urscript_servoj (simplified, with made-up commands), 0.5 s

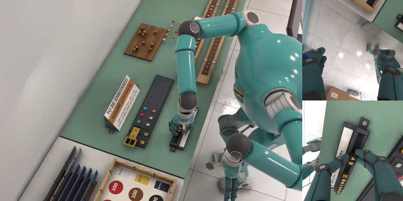R joints 139 14 -102 81 110 -67 93, 433 153 37, 8 -3 -100, 100 -4 8, 15, tips 0 -17 145, 12 14 146, -12 17 147. L joints -22 95 79 109 -72 115 -66, 330 480 234, 0 0 -100, 0 -100 0, 126, tips 0 75 145, 12 -74 147, -12 -74 147. Torso joints 368. Base. Camera 634 978 1394, -5 -60 -80, -100 9 0
right: servoj([2.4211, 0.2364, -1.7801, 1.4116, 1.9117, -1.1770, 1.6174])
right: rq_move(224)
right: set_thumb([0.000, -0.017, 0.145])
right: set_index([0.012, 0.014, 0.146])
right: set_middle([-0.012, 0.017, 0.147])
left: servoj([-0.3777, 1.6639, 1.3745, 1.8962, -1.2558, 2.0105, -1.1553])
left: rq_move(0)
left: set_thumb([0.000, 0.075, 0.145])
left: set_index([0.012, -0.074, 0.147])
left: set_middle([-0.012, -0.074, 0.147])
set_torso([0.368])
set_base([0.000, 0.000, 0.0000])

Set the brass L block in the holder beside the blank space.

right: servoj([2.4383, 0.2541, -1.7600, 1.4169, 1.9241, -1.2013, 1.6094])
right: rq_move(220)
right: set_index([0.012, 0.016, 0.147])
right: set_middle([-0.012, 0.017, 0.146])
set_base([0.000, 0.000, 0.0002])
